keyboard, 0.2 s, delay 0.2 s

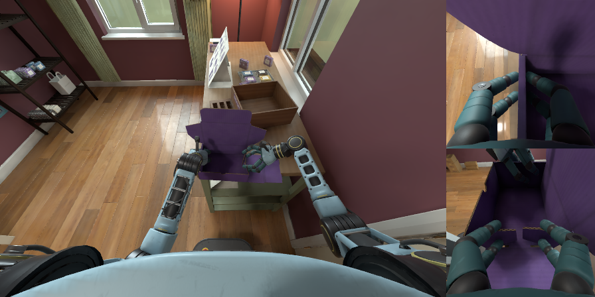R 111 594 355, -81 59 5, 6 0 100, 60, tips 19 -38 131, 19 38 131, -19 38 131, -19 -38 131. L -104 607 400, 4 74 67, 100 0 -6, 5, tips 19 12 130, 19 -9 129, -19 -9 129, -19 15 129. Base. Head 0 54. Camera 1477, 0 81 58, 100 0 0

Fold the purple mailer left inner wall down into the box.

L> f6 w1 x5 thumb -1 1 1 index 0 -1 1
